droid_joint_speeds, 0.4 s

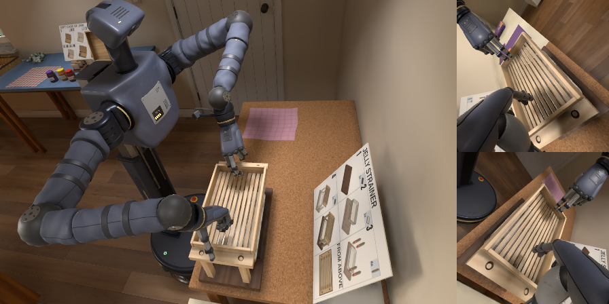R joints 91 77 -90 101 111 -71 -82, 489 -374 233, 30 -18 -94, -9 97 -22, 96, tips 15 -11 123, 24 106 124, 6 106 125, -10 40 69, -21 38 63. L joints 113 11 -112 110 81 -47 20, 442 -72 232, 24 25 -94, -20 96 20, 96, tips 16 12 123, 24 -106 124, 6 -106 125, -10 -40 66, -21 -39 60. Torso joints 734. Base. Camera 755 -685 917, -36 64 -68, 92 35 -16

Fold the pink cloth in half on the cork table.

[0.01, -0.01, 0.01, 0.00, 0.00, -0.02, 0.01, 0.14, 0.000, 0.040, 0.003, 0.000, -0.035, 0.001, 0.000, -0.025, 0.000, 0.000, 0.000, -0.003, 0.001, 0.000, -0.005, 0.02, 0.01, 0.02, 0.00, 0.04, -0.01, -0.02, 0.14, -0.002, -0.041, 0.001, 0.001, 0.034, 0.002, 0.000, 0.029, -0.001, 0.000, 0.000, 0.000, 0.000, 0.000, 0.000, 0.000, 0.000, 0.000, 0.000]
